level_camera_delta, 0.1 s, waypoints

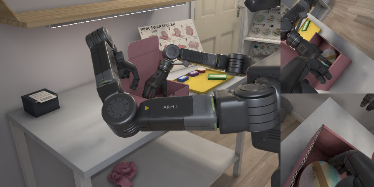R 54 521 1122, 0 100 0, -73 0 -68, 96, tips 14 -10 124, 21 103 125, 4 101 126, -12 97 122, -28 95 107. L -75 392 975, -12 99 8, -80 -5 -59, 50, tips 15 -14 124, 24 -80 125, 7 -79 125, -10 -40 67, -22 -39 60. Base. Camera 549, -2 39 92, 100 5 0

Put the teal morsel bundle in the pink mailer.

R500512500500500500487t500516503i499489502m500494500r500500500l500502499 L500500500500500501499t500500500i500500500r500500500l500500500 B501499500
